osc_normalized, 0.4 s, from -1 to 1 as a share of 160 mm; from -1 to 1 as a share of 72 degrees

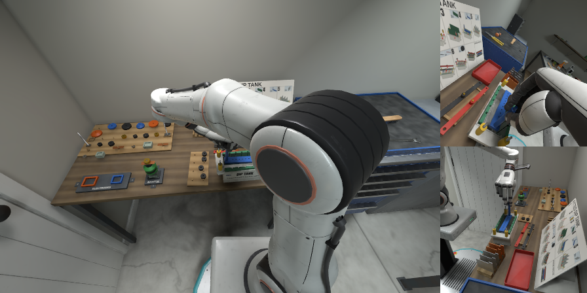R 478 135 194, 5 -17 -98, 10 -98 18, 0, tips 22 55 176, 34 77 178, 8 77 177, -15 61 79, -31 59 72. Base. Camera 19 158 710, 66 0 -75, 1 -100 0

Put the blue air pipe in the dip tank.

[-0.003, 0.000, -0.251, 0.000, 0.000, 0.000, 1.00, 0.003, 0.018, -0.006, 0.001, -0.009, -0.001, 0.000, 0.000, 0.000, 0.000, 0.000, 0.000, 0.000, 0.000, 0.000, 0.000, 0.000, 0.000]
